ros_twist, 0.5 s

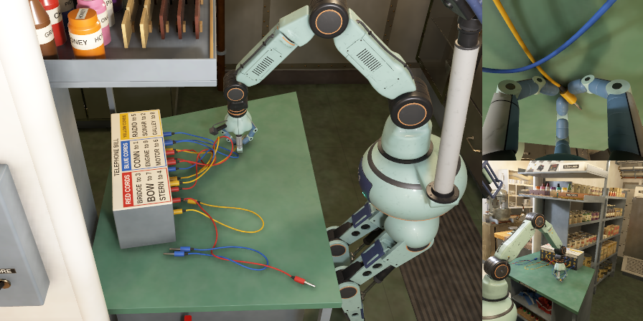R 462 -94 0, -7 -12 -99, 0 -99 12, 17, tips 0 -14 132, 15 8 133, -16 9 133. Base. Camera 521 1277 1112, -4 -76 -65, -100 3 2

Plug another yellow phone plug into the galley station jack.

twist: {linear: {x: 0.000, y: 0.000, z: 0.000}, angular: {x: 0.00, y: 0.00, z: 0.00}}
gripper: {position: 0.000}
thumb: {thumb_x: 0.000, thumb_y: 0.021, thumb_z: -0.017}
index: {index_x: -0.036, index_y: -0.021, index_z: -0.028}
middle: {middle_x: 0.035, middle_y: -0.022, middle_z: -0.027}
cmd_vel: {linear: {x: 0.000, y: 0.000}, angular: {z: 0.000}}
